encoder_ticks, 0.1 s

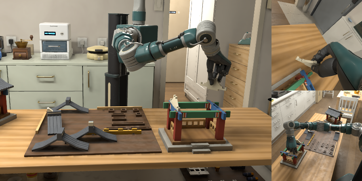R joints 78 48 -50 63 101 -96 -57, 608 -285 220, -3 0 -100, 28 96 -1, 3, tips 16 37 125, 25 54 126, 7 56 125, -10 43 56, -22 42 51. Torso joints 641. Base. Camera 1003 -1445 480, -54 81 -25, 83 56 3
2931,2592,1478,2766,3193,958,1402,3,16,37,125,25,54,126,7,56,125,-10,43,56,-22,42,51,641,0,0,2048

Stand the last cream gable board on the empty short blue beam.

2928,2605,1480,2742,3158,1003,1449,0,19,52,120,22,43,122,6,50,122,-10,43,56,-22,42,51,641,0,0,2048
